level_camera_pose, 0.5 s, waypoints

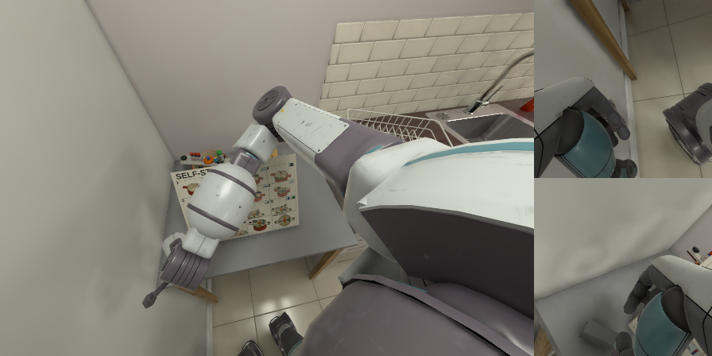R -279 667 188, -3 100 2, -64 -4 77, 16, tips 24 33 133, 26 84 135, 8 55 93. L -201 974 -176, 27 89 -36, 53 -45 -72, 30, tips 21 -33 153, 30 -83 154, 6 -83 155. Base. Head -36 51. Camera 1534, 0 78 63, 100 0 0
R430667297497600502436496577016t500500500i500500500m500500500 L450744206527589464553455428030t500500500i500500500m500500500 B500500500 E500500

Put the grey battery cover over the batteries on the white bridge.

R428681295497600502436496577016i500499500 Li500499500
